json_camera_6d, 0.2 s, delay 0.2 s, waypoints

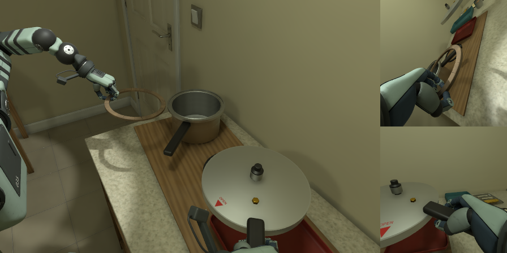R 115 212 491, 11 11 99, 99 4 -11, 6, tips 12 29 103, 18 55 105, 4 40 102, -10 47 103. L -279 -91 947, 14 79 60, -98 2 21, 3, tips 14 -28 89, 15 -48 92, 6 -38 52, -8 -36 47. Base. Camera 712, 0 -79 -62
{"right": {"position": [0.115, 0.212, 0.491], "rotation": [0.054, -0.993, 0.103, 0.993, 0.042, -0.114], "gripper": 0.006, "thumb": [0.012, 0.029, 0.103], "index": [0.018, 0.055, 0.105], "middle": [0.004, 0.040, 0.102], "ring": [-0.010, 0.047, 0.103]}, "left": {"position": [-0.279, -0.091, 0.947], "rotation": [-0.152, 0.618, -0.771, -0.978, 0.018, 0.208], "gripper": 0.003, "thumb": [0.014, -0.028, 0.089], "index": [0.015, -0.048, 0.092], "middle": [0.006, -0.038, 0.052], "ring": [-0.008, -0.036, 0.047]}, "base": [0.000, 0.000, 0.000]}

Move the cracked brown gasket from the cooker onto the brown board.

{"right": {"position": [0.114, 0.211, 0.490], "rotation": [0.053, -0.995, 0.087, 0.993, 0.043, -0.113], "gripper": 0.000, "thumb": [0.015, 0.044, 0.099], "index": [0.018, 0.043, 0.100], "middle": [0.004, 0.039, 0.101], "ring": [-0.010, 0.047, 0.103]}, "left": {"position": [-0.278, -0.037, 0.991], "rotation": [-0.147, 0.613, -0.777, -0.979, 0.021, 0.202], "gripper": 0.000, "thumb": [0.017, -0.042, 0.084], "index": [0.020, -0.029, 0.076], "middle": [0.006, -0.038, 0.052], "ring": [-0.008, -0.035, 0.048]}, "base": [0.000, 0.000, 0.000]}
